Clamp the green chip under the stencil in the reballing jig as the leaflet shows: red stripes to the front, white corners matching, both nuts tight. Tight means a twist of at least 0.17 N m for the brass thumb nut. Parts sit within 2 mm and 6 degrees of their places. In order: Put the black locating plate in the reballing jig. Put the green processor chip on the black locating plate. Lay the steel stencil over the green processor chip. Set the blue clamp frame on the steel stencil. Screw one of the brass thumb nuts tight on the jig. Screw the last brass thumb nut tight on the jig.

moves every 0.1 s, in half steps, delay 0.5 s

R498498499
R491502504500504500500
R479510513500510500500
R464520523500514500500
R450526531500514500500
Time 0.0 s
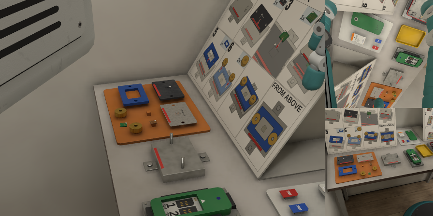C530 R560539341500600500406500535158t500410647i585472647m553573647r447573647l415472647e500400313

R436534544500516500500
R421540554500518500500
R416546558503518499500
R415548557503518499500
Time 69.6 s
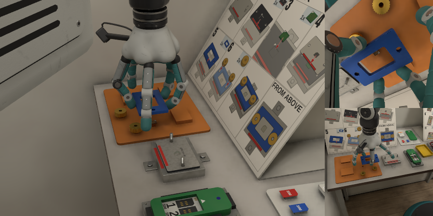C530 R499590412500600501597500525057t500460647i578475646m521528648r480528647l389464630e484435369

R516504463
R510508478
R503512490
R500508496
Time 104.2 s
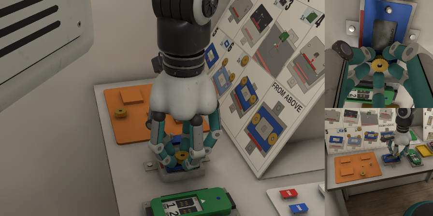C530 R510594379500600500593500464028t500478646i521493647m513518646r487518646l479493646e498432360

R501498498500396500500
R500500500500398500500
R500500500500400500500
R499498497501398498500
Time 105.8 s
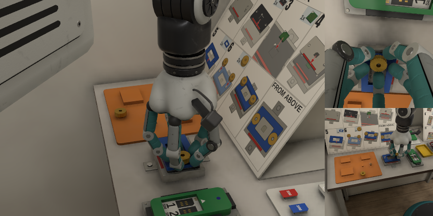C530 R510594379500600500408500540029t500477647i522493647m513518646r486518646l479493646e498432360

R500498500502430501500
R501498498500468500500
hold
hold
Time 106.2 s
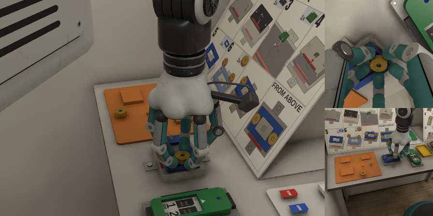C530 R510594379500600500407500465029t500477647i522493647m513518646r486518646l479493646e498432360

hold
hold
hold
R501502498
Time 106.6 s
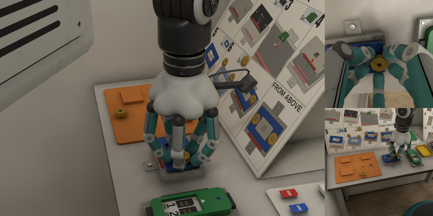C530 R510594379500600500429500429029t500477647i522493647m513518646r486518646l479493646e498432360

hold
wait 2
Rt500503500i497501499m499499500r502498500l501501500
R499498497501504498500t500505500i494502499m498496500r503496500l504501500
R499498497501508498500t500505500
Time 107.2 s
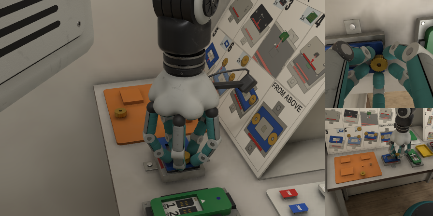C530 R510594379500600500429500430029t500477647i522493647m513518646r486518646l479493646e499432360

R500498500500516500500t500505500i495501500m497496500r503496500l504501500
R500498500502548501500t500500499i501500500m497496500r502498500l504501500
R499500497502584501500t500504498i495502497m497497498r503496498l503501498
R499500497500600500500t500509495i488504493m493491493r506490493l509503494
R501500498500602500500t500514493i482507489m490487490r509485489l515505490
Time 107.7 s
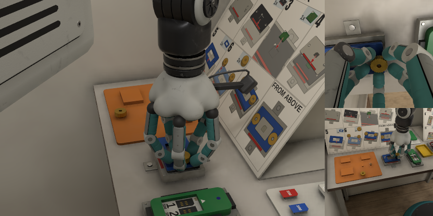C530 R510594379500600500427500431024t500480647i519494647m512516646r488516647l480494646e498432360

R501498498500602500500t500514493i481507489m489486490r510484489l516505490
R501496498500602500500
R498496499500602500500r509484490
R498496499500602500500i482505490l515505491
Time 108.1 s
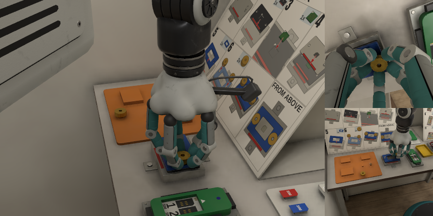C530 R510594379500600501405500470021t500481647i518494647m511514647r490515647l482494647e498432360

R501498498502602501500
R501498498502602501500
R501496498500602500500
R500496500500602500500
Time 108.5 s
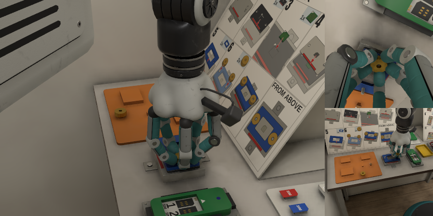C530 R510594379500600500407500536019t500483646i517495646m510514646r490515646l483494645e498432360

R498496499500602500500
R501496498502602501500
R501498498502602501500
R499496497500602500500
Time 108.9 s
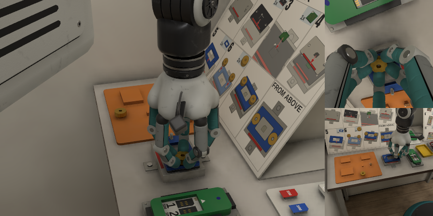C530 R510594379500600500468500595019t500483647i517495646m510514646r490514646l483494645e498432360

R499496497500602500500
R499498497500602500500
R499496497500602500500
R499496497500602500500
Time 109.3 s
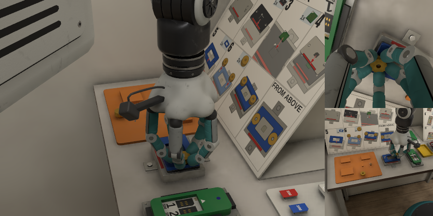C530 R510594379500600500543500590019t500483647i517495646m510514646r490514646l483494645e499432360

R499496497502602501500i483506490m491486490r509483489l515506492
R499496497502602501500
R499496497500602500500
R499496497500602500500
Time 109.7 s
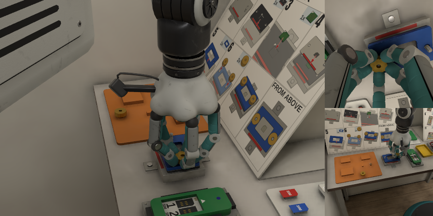C530 R510594379500600500594500534019t500483647i517495646m510514646r490514646l483494645e498432360

R499496497500602500500
R499496497500602500500
R498496499500602500500
R498496499500602500500
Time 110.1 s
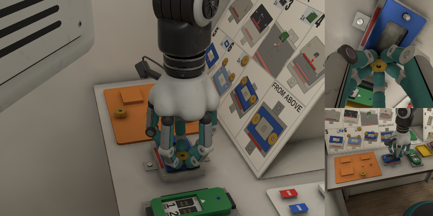C530 R510594379500600500591500458019t500483647i517495646m510514646r490514646l483495646e499432360

R499496497500602500500
R499496497500594500500
R498496499500556500500
hold
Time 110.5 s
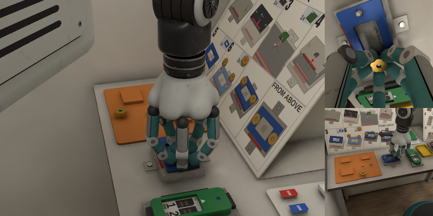C530 R510594379500600500536500407019t500483647i517495646m511514646r490514646l483495646e498432360

R498496499500502500500
hold
Rt500509495i487503493m493490494r506487493l511504494
R498496499500498500500t500503498i496501498m498497498r502496498l503501498
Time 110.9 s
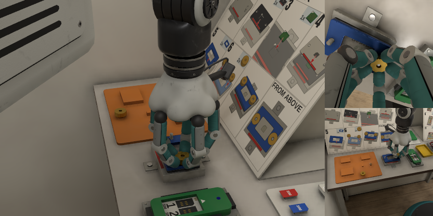C530 R510594379500600500466500406019t500483647i517495646m511514646r490514646l483495646e499432360

R498496499500496500500t500499500i501500500m500501500r500501500l499500500
R501496498500492500500
R501498498500480500500t500499500m500500499r499500500l499500500
R498498499500446500500i500500499m500500499r499500499
R498498499500412500500t500497499i503499499m502502499r498502499l497499499
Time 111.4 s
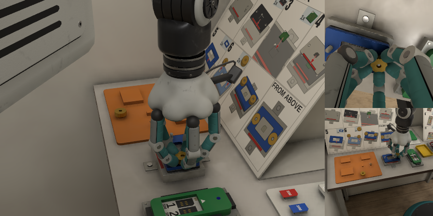C530 R510594379500600500463500407019t500483647i517495647m511514646r490514646l483495646e498432360

R501498498502400501500m502502500l497499500
R501498498502398501500t500498500l499500500
R501498498500396500500
R501498498500396500500l500500501
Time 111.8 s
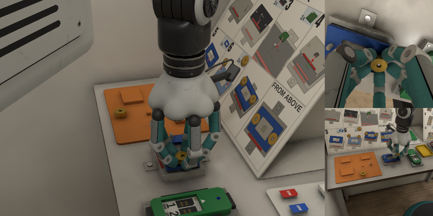C530 R510594379500600500476500403023t500480647i519495647m512516646r489516647l481494646e498432360

R499498497500398500500
R499498497500398500500i500499501r500500501
R501498498500398500500l499500500
R501500498500398500500
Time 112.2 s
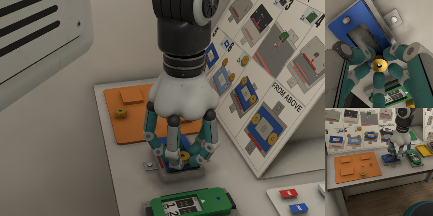C530 R510594379500600500549500413028t500478646i522494646m513518646r487518646l479493646e498432360

R499500497500398500500
R499498497500396500500
R501498498500396500500
R501498498502398501500
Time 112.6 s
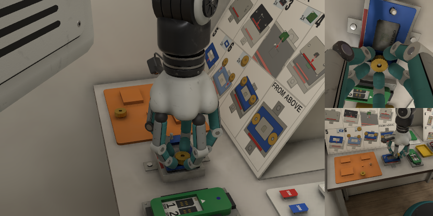C530 R510594379500600500596500472029t500478647i522493647m513518646r487518647l479493647e498432360

R500498500500398500500
R501498498500396500500
R499498497500396500500
R499500497500398500500
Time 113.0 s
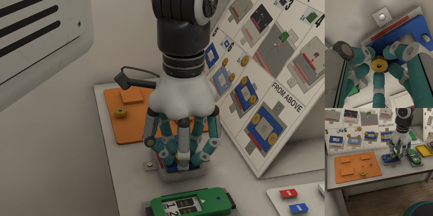C530 R510594379500600500592500539029t500478647i522493647m513518646r487518647l478493647e498432360

R500498500500398500500
R501498498500398500500
R501498498500398500500
R499500497500398500500
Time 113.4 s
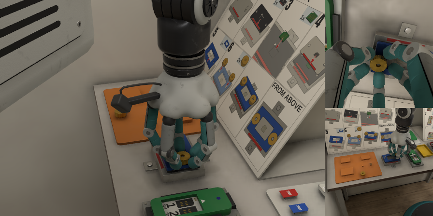C530 R510594379500600500529500596029t500478647i522493647m513518646r487518647l478493647e498432360

R499498497500396500500
R499498497500396500500
R501498498500398500500
R501500498502398501500
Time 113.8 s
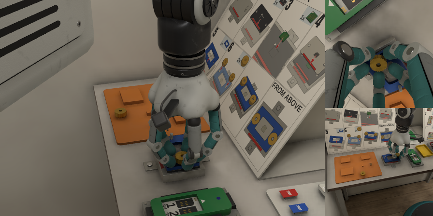C530 R510594379500600500453500588029t500478647i522493647m513518646r487518647l478493647e498432360

R501498498502398501500
R499498497501396498500
R499498497501396498500
R500498500500410500500
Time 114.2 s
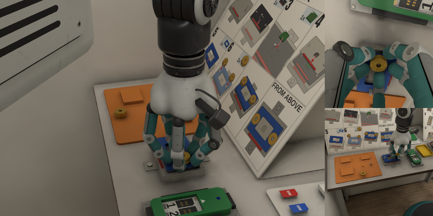C530 R510594379500600500404500529029t500478647i522493647m513518646r487518647l478493647e498432360

R500498500500450500500
R501500498500484500500
hold
hold
